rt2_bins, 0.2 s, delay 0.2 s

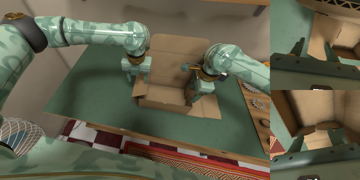R 464 -187 87, 0 1 -100, 100 3 0, 71. L 460 71 123, 0 -6 -100, 2 -100 6, 60. Base. Head 12 57. Camera 139 16 530, 54 11 -83, 21 -98 0

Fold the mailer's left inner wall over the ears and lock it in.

0 128 128 128 128 128 128 88 128 118 116 130 127 128 72 128 128 128 128 128
